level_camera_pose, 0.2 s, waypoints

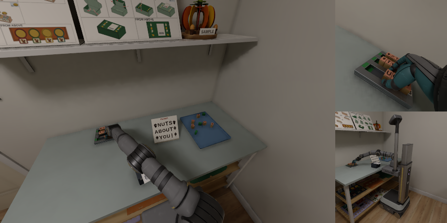R -436 644 545, -42 90 -4, -37 -14 92, 16, tips 14 20 104, 13 59 105, 5 38 53. Base. Camera 676, 0 61 79, 100 0 0
R391661386458590496463486592016t500500500i500500500m500500500 B500500500

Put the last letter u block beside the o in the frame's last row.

R391660386458590497463486592021t499496501i500501500
